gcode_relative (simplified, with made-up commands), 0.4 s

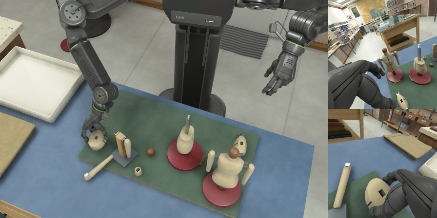R 579 -292 49, 29 31 -90, 29 -93 -23, 54, tips 13 7 105, 20 75 106, 5 72 105, -8 33 50, -18 33 44. L 433 269 345, 1 -31 -95, -100 0 -1, 58, tips 13 -4 105, 20 -74 106, 6 -74 105, -8 -34 55, -18 -33 50. Base. Camera 1164 92 1149, -57 -12 -81, -20 98 0

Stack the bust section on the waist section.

T1 G91 G1 X-19.7 Y27.3 Z69.6 A0.0 B0.0 C0.0 S38.9
T1 M100 (ring) -0.1 0.9 -0.6
T2 G91 G1 X0.0 Y0.0 Z0.0 A0.0 B0.0 C0.0 S58.0
